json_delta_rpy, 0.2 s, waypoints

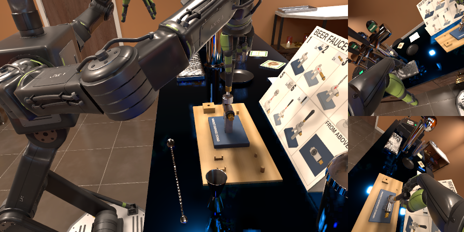R 544 -160 1170, -1 0 -100, 38 93 -1, 19, tips 15 29 124, 23 63 125, 6 64 125, -10 40 65, -21 40 59. L 322 261 1250, 0 0 -100, -100 0 0, 96, tips 15 12 123, 21 -106 124, 4 -106 125, -13 -107 122, -28 -104 102. Base. Camera 329 -750 1406, 8 85 -53, 99 -14 -8

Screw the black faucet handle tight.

{"right": {"position": {"x": -0.8, "y": 0.5, "z": 0.1}, "rotation": {"roll": 0.0, "pitch": 0.0, "yaw": -25.2}, "grip": 0.03, "thumb": {"thumb_x": 1.0, "thumb_y": 13.0, "thumb_z": -3.5}, "index": {"index_x": -0.5, "index_y": -4.0, "index_z": -1.5}, "middle": {"middle_x": -0.1, "middle_y": -6.0, "middle_z": -2.4}, "ring": {"ring_x": 0.0, "ring_y": -0.5, "ring_z": -2.4}, "little": {"little_x": 0.1, "little_y": 0.0, "little_z": -2.5}}, "left": {"position": {"x": -0.6, "y": -0.6, "z": 0.4}, "middle": {"middle_x": 0.0, "middle_y": 0.1, "middle_z": 0.0}}, "base": {"forward": -0.1, "left": 0.0, "turn_left": 0.0}}
